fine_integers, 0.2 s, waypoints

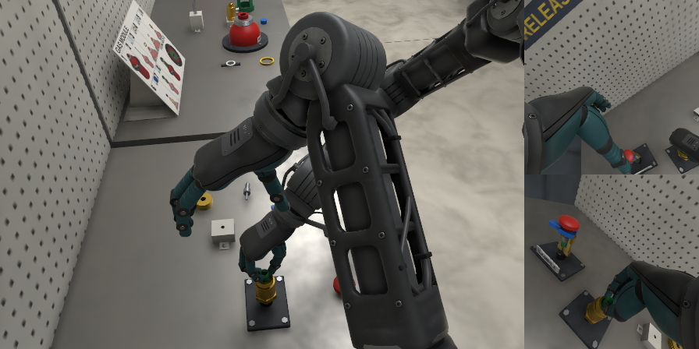R 476 -122 984, 0 1 -100, 97 25 0, 9, tips 16 34 124, 24 59 125, 6 57 125, -10 43 56. L 509 -12 1300, 0 0 -100, -100 0 0, 96, tips 15 12 123, 21 -106 124, 4 -106 125, -13 -107 122. Base. Camera 486 322 1669, -3 -73 -69, -100 8 -5
47557,-12211,98405,-19274,-24787,-85,899,1568,3421,12407,2360,5935,12515,623,5704,12505,-1012,4294,5578,50863,-1220,129955,22216,-22211,-4,9600,1509,1199,12309,2108,-10568,12423,399,-10622,12529,-1252,-10688,12155,0,0,0

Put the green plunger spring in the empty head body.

47592,-12252,98010,-19285,-24788,-87,0,1618,3821,12307,2310,5685,12465,623,5504,12455,-1011,4302,5580,50860,-1223,129959,22222,-22206,-6,9600,1509,1199,12309,2107,-10568,12423,399,-10622,12529,-1252,-10688,12155,0,0,0
